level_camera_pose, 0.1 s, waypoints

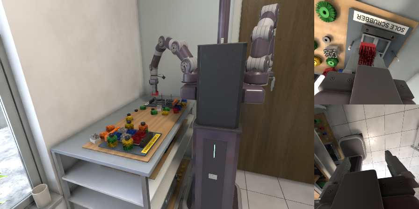R 737 303 1156, 0 100 0, 93 0 -38, 94. L -39 365 1478, 0 100 -1, 30 1 95, 38. Base. Camera 494, -2 31 95, 100 5 0
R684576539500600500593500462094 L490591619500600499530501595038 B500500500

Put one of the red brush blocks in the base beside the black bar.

L496596630501600499535500594028
